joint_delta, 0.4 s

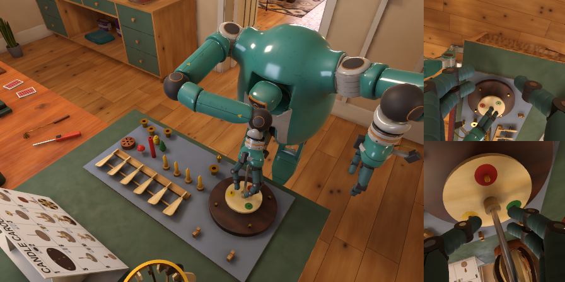R joints 94 23 -78 106 52 -86 27, 439 91 104, 47 11 -88, 16 96 21, 32, tips 0 -25 146, 12 25 147, -12 24 147. L joints 91 96 -56 110 -70 102 49, 392 365 306, 0 0 -100, 99 17 0, 50, tips 0 34 145, 12 -33 147, -12 -33 147. Torso joints 467. Base. Camera 946 321 850, -59 -41 -69, -58 81 0

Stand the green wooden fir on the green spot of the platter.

R552520566553576432510501t500500500i500500500m500500500 L500500500500500500500501t500500500i500499500m500499500 B500500500
